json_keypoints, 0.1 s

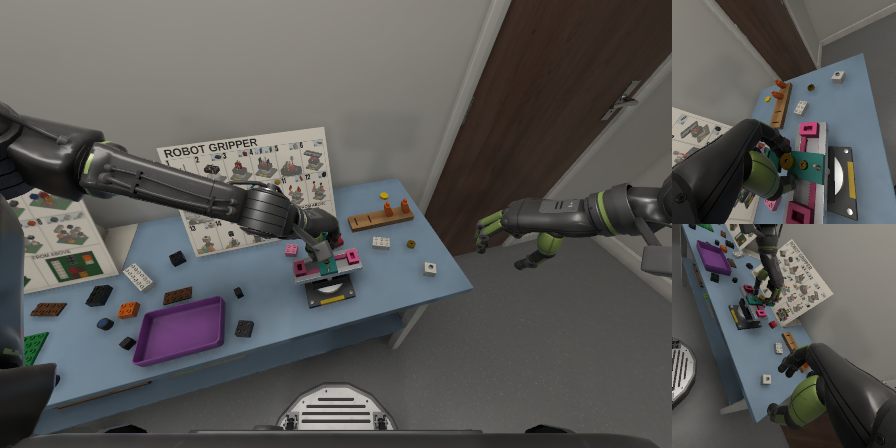R 343 -300 1042, 1 0 -100, 64 77 0, 48, tips 15 16 124, 24 78 125, 7 78 126, -10 40 66, -21 39 59. L 419 30 948, 0 1 -100, -77 64 0, 29, tips 15 -25 124, 23 -69 126, 6 -69 126, -10 -40 66, -22 -39 59. Base. Head 0 49. Camera 100 0 1402, 66 0 -75, 0 -100 0
{"right": {"points": [342.1, -299.8, 1162.2, 321.8, -326.4, 1042.1, 364.9, -274.3, 1042.3], "thumb": [14.9, 15.6, 124.2], "index": [23.9, 78.1, 125.3], "middle": [6.6, 78.5, 125.5], "ring": [-9.8, 40.5, 66.0], "little": [-21.3, 38.5, 59.2]}, "left": {"points": [418.4, 29.1, 1068.4, 399.8, 45.9, 948.5, 437.6, 14.4, 948.4], "thumb": [15.2, -24.5, 124.5], "index": [23.3, -69.0, 125.7], "middle": [6.5, -68.6, 125.7], "ring": [-9.9, -40.5, 65.6], "little": [-21.6, -39.4, 59.3]}, "base": [0.0, 0.0, 0.000], "head": [0.000, 0.851]}

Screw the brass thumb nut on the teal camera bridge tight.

{"right": {"points": [341.7, -301.3, 1161.7, 321.3, -327.7, 1041.6, 364.4, -275.6, 1041.8], "thumb": [14.9, 15.8, 124.2], "index": [24.0, 77.9, 125.2], "middle": [6.6, 78.3, 125.5], "ring": [-9.8, 40.5, 66.2], "little": [-20.6, 38.7, 58.8]}, "left": {"points": [418.6, 26.8, 1069.2, 395.6, 34.6, 949.1, 442.8, 21.8, 949.2], "thumb": [15.4, -24.6, 124.5], "index": [23.2, -69.0, 125.8], "middle": [6.5, -68.8, 125.7], "little": [-21.3, -39.1, 58.4]}, "base": [-0.1, 0.1, 0.000], "head": [-0.002, 0.850]}
